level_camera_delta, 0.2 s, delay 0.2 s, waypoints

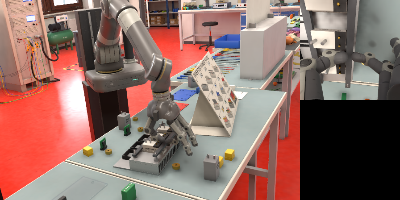R 14 540 1045, 3 100 5, 91 -1 -42, 7, tips 0 -17 157, 30 96 176, 0 13 160, -30 95 176. Base. Camera 606, -3 34 94, 100 8 0

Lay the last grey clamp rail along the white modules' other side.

R500509500500502501493t500518489i500500500m500471478r500501500 B500500500
